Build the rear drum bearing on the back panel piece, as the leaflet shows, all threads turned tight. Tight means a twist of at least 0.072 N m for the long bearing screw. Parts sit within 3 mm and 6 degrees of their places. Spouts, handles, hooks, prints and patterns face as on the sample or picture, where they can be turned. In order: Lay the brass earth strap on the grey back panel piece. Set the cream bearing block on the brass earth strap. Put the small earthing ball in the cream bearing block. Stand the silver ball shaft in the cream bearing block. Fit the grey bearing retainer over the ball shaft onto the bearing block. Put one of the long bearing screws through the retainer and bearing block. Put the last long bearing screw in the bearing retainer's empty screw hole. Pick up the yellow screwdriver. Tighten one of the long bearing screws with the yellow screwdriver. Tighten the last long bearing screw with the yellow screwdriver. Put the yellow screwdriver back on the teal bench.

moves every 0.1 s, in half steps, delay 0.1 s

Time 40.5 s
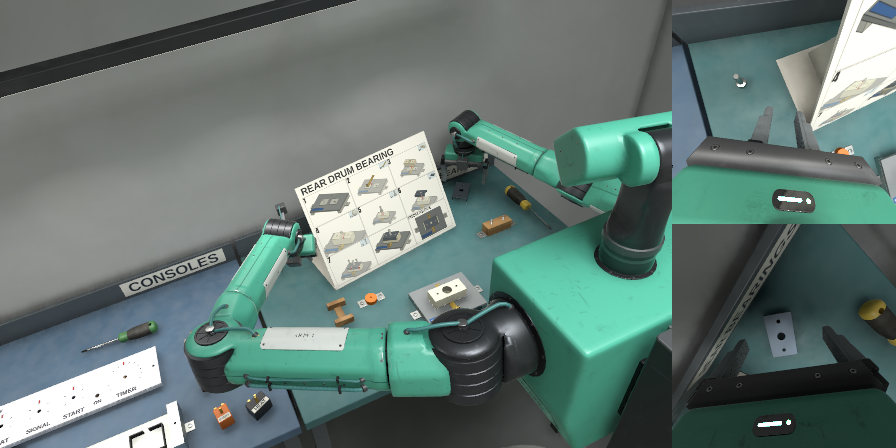C541 R569755580504599510594500466110e626703502 L444738497505584554600496496032e430675377

L404522538520514505500
L433532536516510503500
L466536526509506502500
L488530516
L500520508
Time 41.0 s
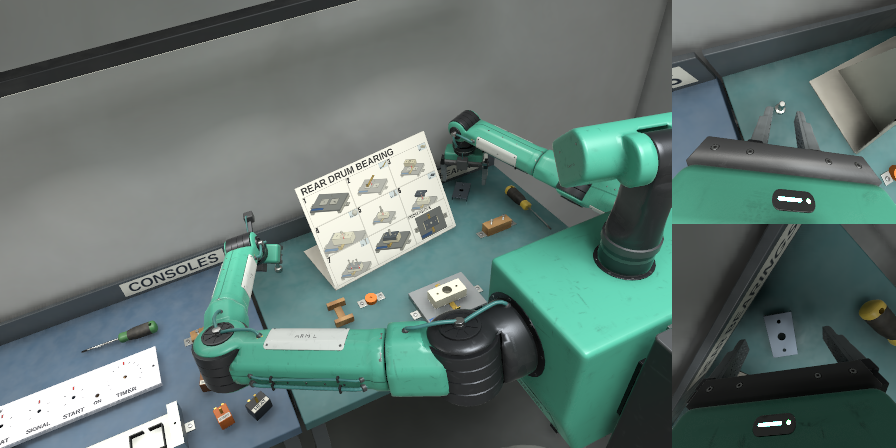C541 R568755580504599510594500466110e627704502 L424745506509577563599500486032e431681380

L504510504500500500500
hold
hold
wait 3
L506496500
hold
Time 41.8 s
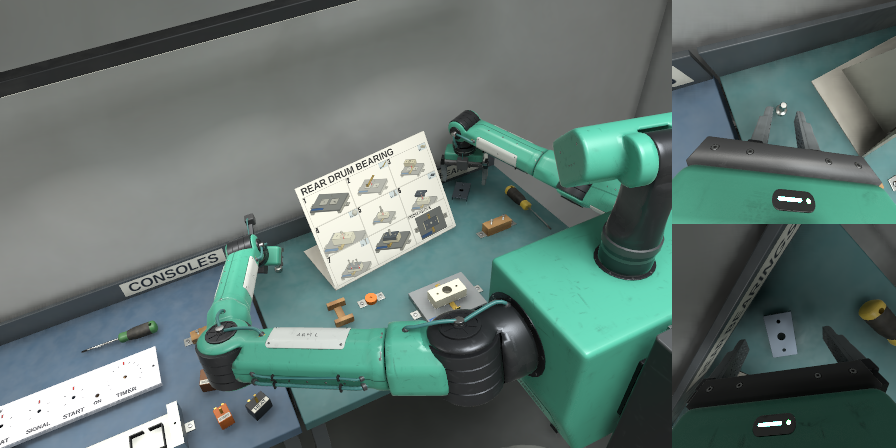C541 R569755580504599510594500466110e627704502 L424748507509577563599500486032e432683382

L506496500
hold
hold
L500514508
L500530518500500503500
L503536524
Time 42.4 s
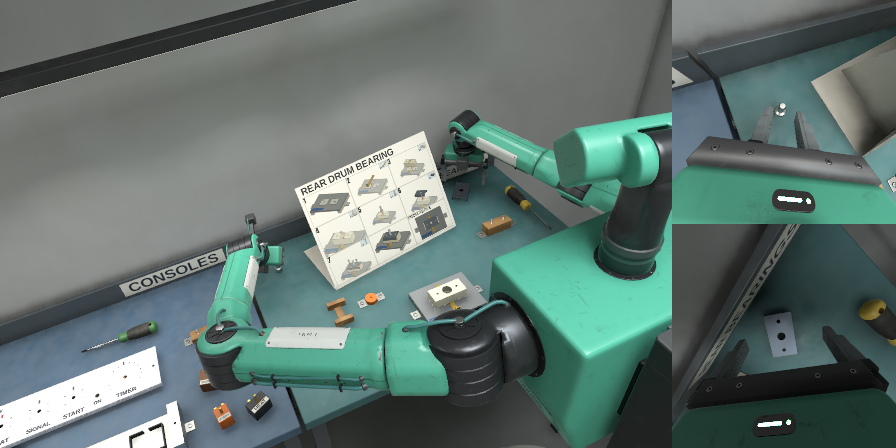C541 R569754580504599510594500466110e627704502 L424748508509577563599500486032e432683383

L505528521
L506514514
L503506506
hold
hold
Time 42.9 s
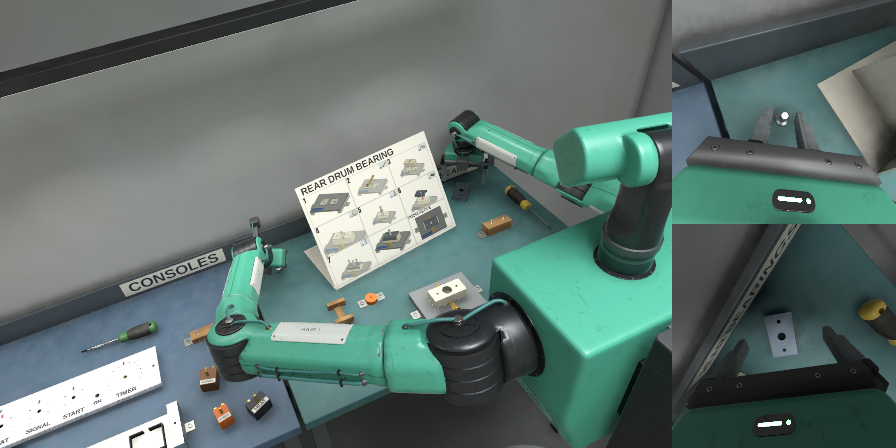C541 R568755580504599510594500466110e627704502 L425755512508577563599501486032e434687389

hold
L503496500501500501468
hold
L501496499
hold
